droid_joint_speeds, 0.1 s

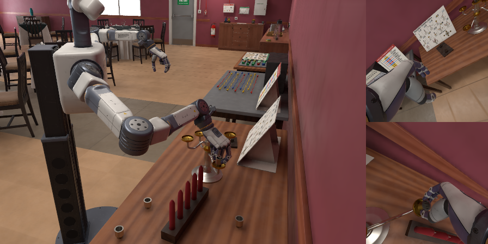R joints 54 56 -64 103 34 -89 89, 573 -358 177, 1 1 -100, 69 -72 0, 23, tips 14 27 124, 24 65 125, 6 65 124, -10 43 57, -22 41 52. L joints 39 104 -32 120 106 -54 -4, 429 400 373, 0 0 -100, -91 42 0, 55, tips 15 -12 125, 24 -82 125, 6 -82 126, -10 -40 66, -21 -39 59. Torso joints 719. Base. Camera 223 -1291 769, 19 90 -40, 98 -20 2

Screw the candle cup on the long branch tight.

[0.00, -0.25, 0.10, -0.22, -0.06, -0.50, 0.56, 0.92, -0.006, -0.028, 0.009, 0.001, 0.010, 0.008, 0.000, 0.000, 0.000, 0.000, 0.000, 0.000, 0.000, 0.000, 0.000, 0.00, 0.00, 0.01, 0.01, -0.01, 0.00, 0.01, 0.42, 0.000, 0.000, 0.000, 0.000, 0.000, 0.000, 0.000, 0.000, 0.000, 0.000, 0.000, 0.000, 0.000, 0.000, 0.000, 0.000, 0.000, 0.000, 0.00]
